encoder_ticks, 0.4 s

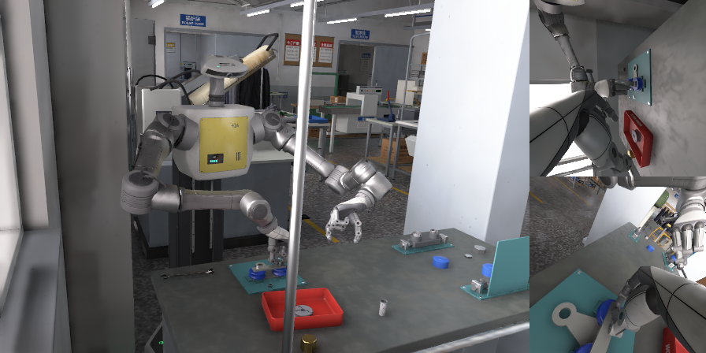R joints 58 46 -71 112 71 -49 -4, 569 -42 49, -1 -2 -100, 20 98 -2, 0, tips 18 39 122, 19 62 124, 7 47 71, -11 45 63. L joints 43 38 -25 93 99 -71 -109, 698 103 153, 56 -53 -64, 66 75 -4, 43, tips 12 -10 134, 16 -91 135, 7 -47 80, -11 -43 71. Torso joints 775. Camera 1575 -855 678, -78 57 -25, 58 81 4
2705,2575,1240,3324,2855,1488,2006,0,18,39,122,19,62,124,7,47,71,-11,45,63,2539,2476,1767,3105,3177,1237,809,43,12,-10,134,16,-91,135,7,-47,80,-11,-43,71,775

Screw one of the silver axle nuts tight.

2551,2484,1310,3409,2346,1213,2674,0,19,49,119,20,54,120,7,48,69,-11,45,62,2539,2476,1767,3105,3177,1237,810,43,12,-9,133,16,-92,135,7,-47,80,-11,-43,71,774
